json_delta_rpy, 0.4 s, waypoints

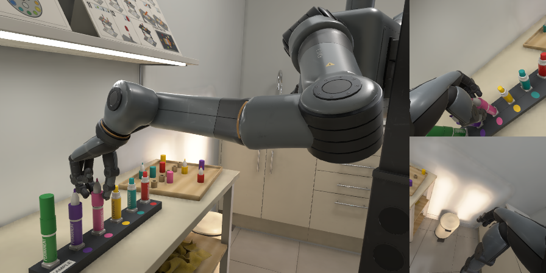R 379 -424 282, 0 -1 -100, 100 -1 0, 96, tips 17 -13 122, 29 106 123, 6 107 125, -18 107 121. L 345 551 119, -2 -1 -100, -93 -38 2, 29, tips 17 -25 123, 26 -69 124, 6 -70 125, -13 -40 65. Base. Camera -230 813 358, 69 -70 -18, -71 -71 4

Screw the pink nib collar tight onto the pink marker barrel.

{"right": {"position": {"x": 0.5, "y": -0.1, "z": -0.3}}, "left": {"position": {"x": 2.1, "y": -0.5, "z": -0.6}, "rotation": {"roll": 0.6, "pitch": -0.3, "yaw": 48.5}, "thumb": {"thumb_x": 0.1, "thumb_y": -0.2, "thumb_z": 0.0}, "index": {"index_x": -0.2, "index_y": 0.2, "index_z": 0.1}, "middle": {"middle_x": 0.0, "middle_y": 0.5, "middle_z": 0.0}, "ring": {"ring_x": -0.1, "ring_y": 0.4, "ring_z": 1.3}}}
